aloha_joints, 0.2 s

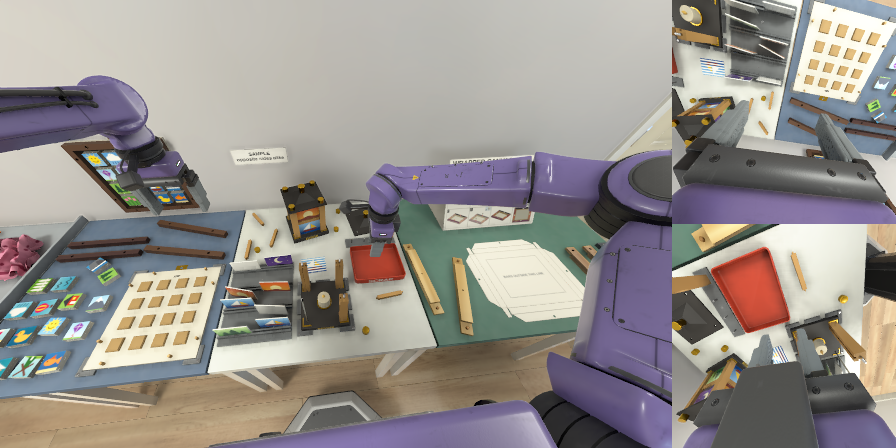R joints 124 36 50 105 91 79 -51, 489 -159 198, 0 1 -100, -99 14 1, 37. L joints 153 25 16 85 -4 -88 39, 541 300 351, 0 0 -100, 0 100 0, 94. Torso joints 786. Base. Camera 129 -9 701, 67 -8 -74, -11 -99 0
[2.668, 0.432, 0.282, 1.492, -0.074, -1.544, 0.682, 1.00, 2.168, 0.634, 0.874, 1.834, 1.594, 1.387, -0.882, 0.39, 0.786, 0.000, 0.000, 0.000]

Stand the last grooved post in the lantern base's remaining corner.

[2.667, 0.432, 0.282, 1.491, -0.074, -1.545, 0.682, 1.00, 2.118, 0.639, 0.843, 1.649, 1.607, 1.403, -1.017, 0.39, 0.786, 0.000, 0.000, 0.000]
